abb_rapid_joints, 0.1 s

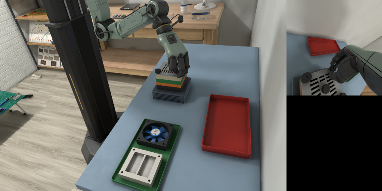R joints 5 2 115 -19 -85 29, 562 -96 151, 0 0 -100, 78 -62 0, 23, tips 19 35 148, 31 77 150, 9 77 150, -13 48 79. Torso joints 770. Camera 876 -818 623, -46 66 -60, 86 50 -12
MoveAbsJ [5.4,2.2,114.6,-19.1,-84.9,29.3], vmax, fine, tool0;
g_MoveTo 22.7;
Set_thumb [19.3,35.1,148.2];
Set_index [30.8,77.1,149.9];
Set_middle [8.5,76.8,149.8];
Set_ring [-13.2,48.1,79.3];
Set_torso [770.4];

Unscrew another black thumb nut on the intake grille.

MoveAbsJ [2.0,4.3,112.4,-26.9,-90.2,42.4], vmax, fine, tool0;
g_MoveTo 17.6;
Set_thumb [19.2,37.8,148.7];
Set_index [30.8,75.2,149.9];
Set_middle [8.5,73.9,149.7];
Set_ring [-13.3,48.0,79.5];
